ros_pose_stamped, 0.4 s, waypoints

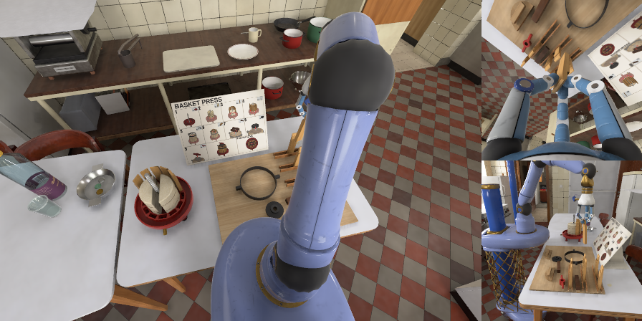R 482 -213 355, 1 -2 -100, 96 29 0, 5, tips 0 -13 147, 6 6 144, -7 6 143. Base. Head -13 54. Camera 11 135 832, 57 -13 -81, -22 -97 0
pose: {position: {x: 0.4821, y: -0.2128, z: 0.3551}, orientation: {x: 0.596, y: 0.803, z: -0.005, w: 0.009}}
gripper: {position: 0.0047}
thumb: {thumb_x: 0.0000, thumb_y: -0.0134, thumb_z: 0.1465}
index: {index_x: 0.0057, index_y: 0.0063, index_z: 0.1439}
middle: {middle_x: -0.0066, middle_y: 0.0064, middle_z: 0.1433}
base: {forward: 0.0000, left: 0.0000, turn_left: 0.000}
head: {pan: -0.225, tilt: 0.948}

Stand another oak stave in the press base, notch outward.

pose: {position: {x: 0.4716, y: -0.0704, z: 0.3738}, orientation: {x: 0.486, y: 0.874, z: -0.010, w: 0.006}}
gripper: {position: 0.0000}
thumb: {thumb_x: 0.0000, thumb_y: 0.0007, thumb_z: 0.1395}
index: {index_x: -0.0047, index_y: -0.0028, index_z: 0.1362}
middle: {middle_x: 0.0026, middle_y: -0.0017, middle_z: 0.1365}
base: {forward: 0.0001, left: -0.0001, turn_left: 0.000}
